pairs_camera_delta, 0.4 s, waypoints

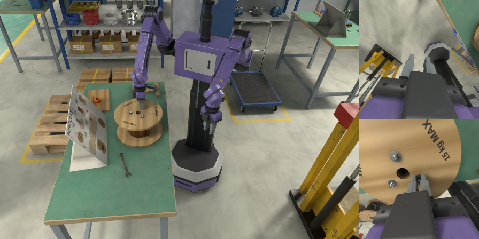R -222 -77 1535, -2 75 66, -12 -66 74, 12. L 145 47 1275, -3 76 65, -66 -51 55, 28. Base. Camera 1981, 3 -75 -66

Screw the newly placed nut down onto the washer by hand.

R: position x=+0 y=-1 z=-1 rotation rx=-1.7 ry=+45.0 rz=+40.0 grip=-12 | L: position x=+0 y=+0 z=+0 | base forward=+0 left=+0 turn_left=+0.0
